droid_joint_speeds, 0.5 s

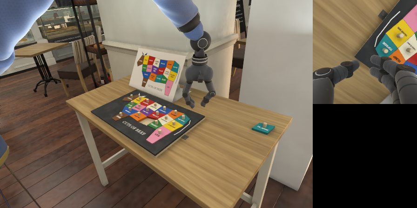R joints 13 129 -62 99 -41 33 12, 277 -950 93, 0 3 -100, 26 97 3, 24, tips 0 -24 176, 15 22 179, -15 22 178. Torso joints 565. Base. Camera -459 -751 529, 87 -2 -49, -8 -99 -10

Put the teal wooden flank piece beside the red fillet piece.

[-0.08, -0.16, -0.22, -0.60, 0.06, 0.29, -0.15, 0.84, 0.000, 0.000, 0.000, 0.000, 0.000, 0.000, 0.000, 0.000, 0.000, -0.003, 0.000, 0.000, 0.000]
